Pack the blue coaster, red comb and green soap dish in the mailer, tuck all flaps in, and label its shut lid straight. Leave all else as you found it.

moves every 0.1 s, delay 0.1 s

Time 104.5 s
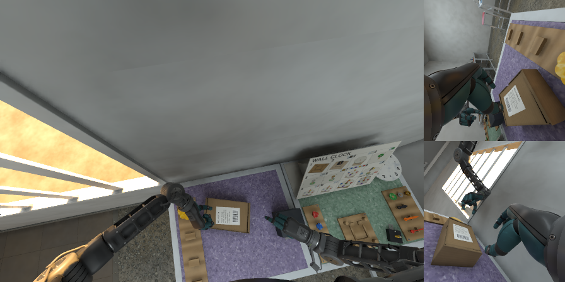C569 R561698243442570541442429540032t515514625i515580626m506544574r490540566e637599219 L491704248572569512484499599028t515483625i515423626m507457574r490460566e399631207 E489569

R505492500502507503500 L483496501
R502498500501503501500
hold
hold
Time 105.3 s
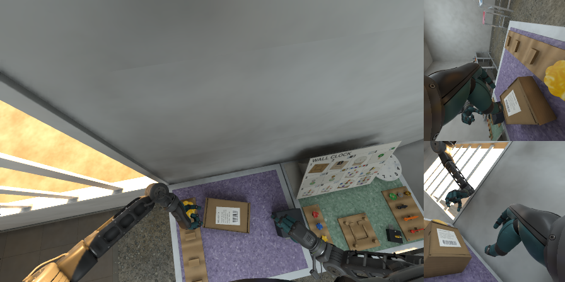C569 R563695243443567548449426543032t515514625i515580626m506544574r490540566e637599218 L484702248573567512483500599028t515483625i515423626m507457574r490460566e397630205 E489569

hold
hold
hold
hold
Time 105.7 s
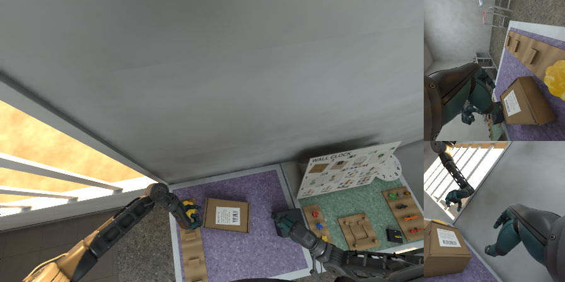C569 R563695243443567548449426543032t515514625i515580626m506544574r490540566e637599218 L484702248573567512483500599028t515483625i515423626m507457574r490460566e397630206 E489569

hold
hold
hold
hold
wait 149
done
